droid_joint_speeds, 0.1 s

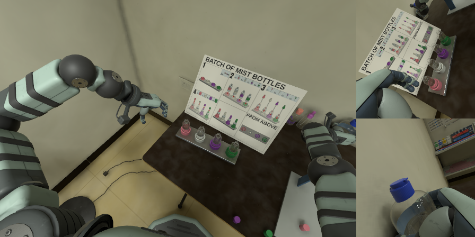R joints 74 25 52 18 41 43 67, 656 -591 93, 83 -51 -24, -52 -85 0, 49, tips 13 8 104, 17 69 105, 3 70 105, -11 73 102. L joints 94 62 108 122 71 -5 -76, 446 177 212, 0 0 -100, -64 77 0, 65, tips 13 0 104, 20 -78 105, 5 -78 105, -8 -34 55. Torso joints 660. Base. Head 13 52. Camera 128 17 650, 60 14 -79, 22 -97 0

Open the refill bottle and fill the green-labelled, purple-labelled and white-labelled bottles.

[0.40, 0.21, -0.24, 0.63, 0.33, 0.09, 0.33, 0.60, 0.000, 0.000, 0.000, 0.000, 0.000, 0.000, 0.000, 0.000, 0.000, 0.000, 0.000, 0.000, 0.00, 0.00, 0.00, 0.01, 0.00, 0.00, 0.01, 0.20, 0.000, 0.000, 0.000, 0.000, 0.000, 0.000, 0.000, 0.000, 0.000, 0.000, 0.000, 0.000, 0.000, 0.000, 0.000, 0.00, 0.00, 0.00]
